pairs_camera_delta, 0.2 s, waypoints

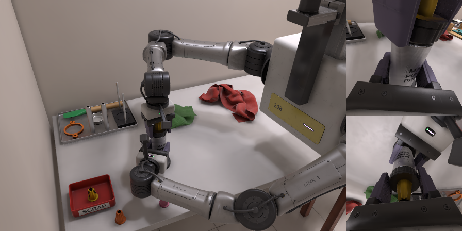R -49 47 938, 0 81 59, -89 26 -36, 53. L -49 108 984, 25 -51 83, 97 15 -20, 49. Base. Camera 742, 1 -81 -58

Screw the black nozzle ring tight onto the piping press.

R: position x=+0 y=+0 z=+0 rotation rx=-0.4 ry=+0.2 rz=-0.2 grip=+15 | L: position x=+0 y=+0 z=+0 rotation rx=+0.0 ry=-0.1 rz=+0.0 grip=-10 | base forward=+0 left=+0 turn_left=+0.0
